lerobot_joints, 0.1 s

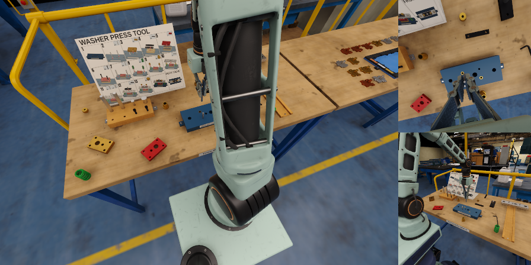R joints -12 19 -26 111 11 52 -19, 460 -74 141, 0 0 -100, 1 -100 0, 6. Torso joints 384. Base. Camera -15 111 626, 50 -18 -85, -34 -94 0
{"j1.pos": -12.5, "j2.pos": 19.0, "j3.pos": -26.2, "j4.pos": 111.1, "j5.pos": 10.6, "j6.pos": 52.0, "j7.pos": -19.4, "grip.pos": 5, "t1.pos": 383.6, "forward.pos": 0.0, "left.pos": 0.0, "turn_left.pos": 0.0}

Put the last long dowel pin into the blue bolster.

{"j1.pos": -7.5, "j2.pos": 20.6, "j3.pos": -26.6, "j4.pos": 112.0, "j5.pos": 11.6, "j6.pos": 49.8, "j7.pos": -25.5, "grip.pos": 0, "t1.pos": 383.5, "forward.pos": 0.1, "left.pos": -0.1, "turn_left.pos": 0.0}
